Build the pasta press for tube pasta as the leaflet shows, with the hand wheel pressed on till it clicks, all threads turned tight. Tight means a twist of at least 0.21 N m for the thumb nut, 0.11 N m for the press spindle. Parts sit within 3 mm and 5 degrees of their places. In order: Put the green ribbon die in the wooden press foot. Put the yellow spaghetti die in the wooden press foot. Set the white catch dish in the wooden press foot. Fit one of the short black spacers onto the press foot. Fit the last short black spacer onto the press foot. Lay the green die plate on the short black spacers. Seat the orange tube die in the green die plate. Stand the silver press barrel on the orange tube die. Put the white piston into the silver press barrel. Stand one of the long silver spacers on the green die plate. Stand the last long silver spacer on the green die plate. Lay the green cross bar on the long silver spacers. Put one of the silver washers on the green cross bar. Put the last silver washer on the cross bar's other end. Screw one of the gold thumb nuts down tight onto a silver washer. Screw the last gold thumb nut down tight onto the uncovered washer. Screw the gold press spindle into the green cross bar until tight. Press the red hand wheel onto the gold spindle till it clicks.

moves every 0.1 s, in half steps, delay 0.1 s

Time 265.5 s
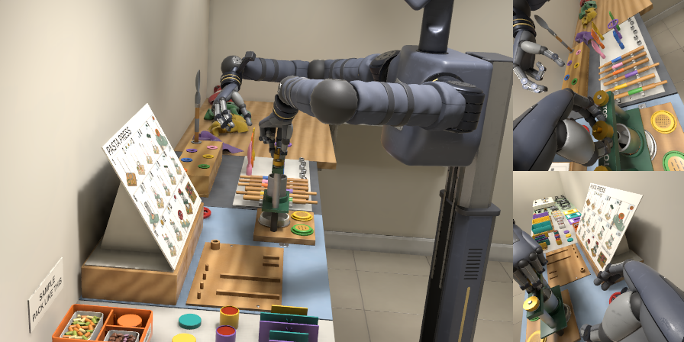C518 R493622710548573452430500429062t514508624i524585625m506585625r490540566l478539560e557596786 L522633671500600499529499404023t518471624i523433625m506435625r490460561l479460555e541574570

L503498500500550500500t494480493i499513496m500510496l500499498
L503498500500534500500t492480493r500499498l500499498
L504498498500516500500t490481493r500499498l500499498
hold
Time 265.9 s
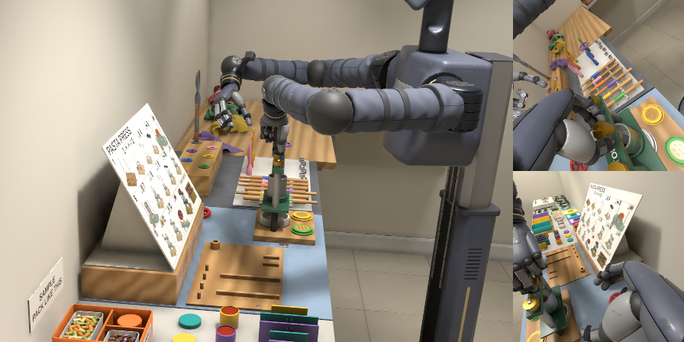C518 R493622710548573452430500429062t514508624i524585625m506585625r490540566l478539560e557596786 L521633672499600499491499400021t524470624i524433625m505436624r490459558l478459552e540580572

Lt488481493m501509497r500499499l500499499
R501500498t501499500i500502500m500502500 Lt494484495i498511497m501508497
R495508494502502501500t501490500i500511500m500510500 L504496498t494492498i499505499m501504499
R487518487503504502500t500483500i499515501m500518500 Lt500501500i500499500m500500499r500501500l500501500
